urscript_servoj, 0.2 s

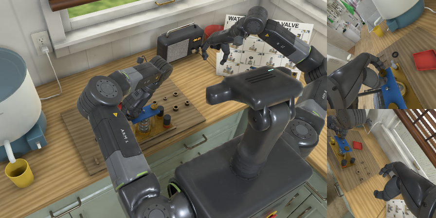R joints 90 67 -64 106 -88 79 -172, 459 -292 302, 0 -1 -100, 85 52 0, 52, tips 15 13 124, 24 80 125, 6 81 125, -10 40 66, -22 39 60. L joints 107 1 -116 76 -78 105 -17, 468 55 152, 1 0 -100, 8 -100 0, 24, tips 14 -27 124, 24 -66 125, 6 -67 126, -9 -41 57, -22 -42 52. Torso joints 358. Base. Camera -178 337 994, 55 -36 -75, -50 -87 5
servoj([1.5759, 1.1732, -1.1101, 1.8569, -1.5430, 1.3763, -2.9966]) # right
rq_move(116) # right
set_thumb([0.015, 0.013, 0.124]) # right
set_index([0.024, 0.080, 0.125]) # right
set_middle([0.006, 0.081, 0.125]) # right
set_ring([-0.010, 0.040, 0.066]) # right
set_little([-0.022, 0.039, 0.060]) # right
servoj([1.8653, 0.0165, -2.0303, 1.3296, -1.3622, 1.8307, -0.3039]) # left
rq_move(191) # left
set_thumb([0.014, -0.027, 0.124]) # left
set_index([0.024, -0.066, 0.125]) # left
set_middle([0.006, -0.067, 0.126]) # left
set_ring([-0.009, -0.041, 0.057]) # left
set_little([-0.022, -0.042, 0.052]) # left
set_torso([0.358])
set_base([0.000, 0.000, 0.0000])

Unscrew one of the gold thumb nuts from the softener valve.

servoj([1.5755, 1.1726, -1.1103, 1.8559, -1.5431, 1.3762, -2.9968]) # right
set_thumb([0.015, 0.014, 0.124]) # right
set_index([0.024, 0.080, 0.126]) # right
set_middle([0.006, 0.080, 0.125]) # right
set_little([-0.021, 0.039, 0.060]) # right
servoj([1.9269, 0.1000, -2.0402, 1.5953, -1.5912, 1.6725, -0.6038]) # left
rq_move(172) # left
set_thumb([0.014, -0.022, 0.124]) # left
set_index([0.024, -0.071, 0.125]) # left
set_middle([0.006, -0.072, 0.126]) # left
set_ring([-0.009, -0.041, 0.059]) # left
set_base([0.000, 0.000, -0.0001])
